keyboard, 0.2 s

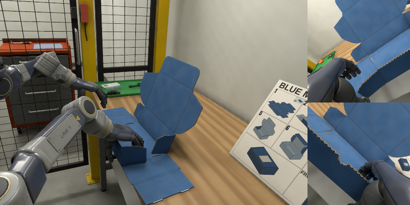R -75 459 612, 10 99 6, 80 -12 58, 75, tips 15 1 124, 21 92 126, 4 91 125, -13 93 122, -28 93 108. L -219 399 822, 21 98 0, -88 19 -43, 61, tips 15 -9 125, 21 -85 126, 4 -85 126, -13 -85 122, -27 -87 109. Base. Camera 1321, 2 40 91, 100 -6 0

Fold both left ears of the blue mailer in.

R> z5 L> d13 f13 w7 q1 l1
